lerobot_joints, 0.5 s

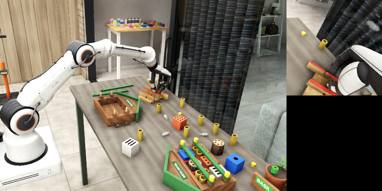R joints -17 49 57 -12 43 -10, 849 266 48, 0 0 -100, 96 28 0, 19, tips 21 46 177, 34 87 178, 9 86 178, -14 57 94, -31 56 84. Torso joints 453. Base. Camera 85 -987 720, 42 79 -44, 89 -45 4
{"j1.pos": -17.2, "j2.pos": 48.7, "j3.pos": 57.5, "j4.pos": -11.7, "j5.pos": 42.7, "j6.pos": -9.8, "grip.pos": 14, "thumb_x.pos": 21.5, "thumb_y.pos": 46.0, "thumb_z.pos": 176.6, "index_x.pos": 33.6, "index_y.pos": 86.8, "index_z.pos": 178.1, "middle_x.pos": 8.7, "middle_y.pos": 86.3, "middle_z.pos": 178.1, "ring_x.pos": -14.0, "ring_y.pos": 57.2, "ring_z.pos": 93.8, "little_x.pos": -30.6, "little_y.pos": 55.7, "little_z.pos": 84.4, "t1.pos": 453.1, "forward.pos": 0.0, "left.pos": 0.0, "turn_left.pos": 0.0}

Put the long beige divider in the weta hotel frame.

{"j1.pos": -17.2, "j2.pos": 48.6, "j3.pos": 57.6, "j4.pos": -11.7, "j5.pos": 42.5, "j6.pos": -9.7, "grip.pos": 4, "thumb_x.pos": 21.6, "thumb_y.pos": 52.7, "thumb_z.pos": 176.6, "index_x.pos": 33.7, "index_y.pos": 78.5, "index_z.pos": 178.2, "middle_x.pos": 8.7, "middle_y.pos": 78.4, "middle_z.pos": 178.2, "ring_x.pos": -14.0, "ring_y.pos": 57.2, "ring_z.pos": 94.0, "little_x.pos": -29.8, "little_y.pos": 55.8, "little_z.pos": 83.7, "t1.pos": 453.0, "forward.pos": -0.1, "left.pos": 0.2, "turn_left.pos": 0.0}
